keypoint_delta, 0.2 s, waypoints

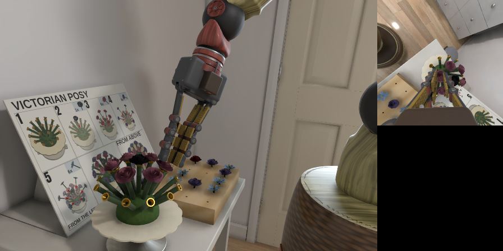R -19 194 538, -29 91 -29, -78 -40 -48, 16. Base. Camera 390, 2 25 97, 100 -7 0

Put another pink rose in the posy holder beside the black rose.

R519480529500501499500500499 B500500500
